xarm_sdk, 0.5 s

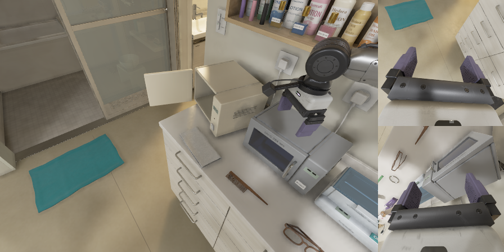R 359 -506 294, 0 0 -100, 88 -47 0, 94. L 438 264 134, 72 -40 -57, -49 -87 0, 94. Base. Head -36 46. Camera 225 -47 652, 57 -41 -72, -59 -81 0
right.set_servo_cartesian([359.3, -506.1, 294.2, 179.8, -0.2, 61.9])
right.set_gripper_position(850)
left.set_servo_cartesian([437.7, 264.3, 134.4, -179.8, -54.9, -29.2])
left.set_gripper_position(850)
base.move(0.0, 0.0, 0.0)
head.move(-35.8, 45.8)

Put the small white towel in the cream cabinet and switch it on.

right.set_servo_cartesian([359.6, -506.2, 294.4, 179.8, -0.2, 62.0])
left.set_servo_cartesian([438.1, 263.9, 134.5, -179.8, -55.0, -29.3])
base.move(16.5, 0.3, -5.9)
